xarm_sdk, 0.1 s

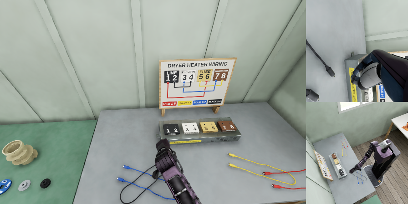R 472 -94 901, 26 -49 -83, 88 47 0, 0, tips 14 34 101, 15 45 102, 5 37 61, -8 34 54, -18 33 49. Base. Head -3 42. Camera 134 -6 1537, 74 -4 -67, -5 -100 0
arm.set_servo_cartesian([471.7, -93.9, 901.3, 179.8, 33.6, 117.7])
arm.set_gripper_position(0)
arm.move_thumb(13.5, 33.5, 101.4)
arm.move_index(14.5, 44.7, 101.6)
arm.move_middle(5.4, 36.8, 60.8)
arm.move_ring(-8.2, 33.8, 54.0)
arm.move_little(-17.9, 32.9, 48.6)
base.move(0.0, 0.0, 0.0)
head.move(-3.2, 42.1)

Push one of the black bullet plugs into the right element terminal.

arm.set_servo_cartesian([471.9, -93.7, 892.8, 179.7, 33.7, 117.8])
arm.set_gripper_position(121)
arm.move_thumb(12.4, 22.5, 104.8)
arm.move_index(12.1, 56.6, 105.9)
arm.move_middle(5.4, 36.7, 62.3)
arm.move_ring(-8.2, 33.8, 55.5)
arm.move_little(-17.7, 32.9, 50.3)
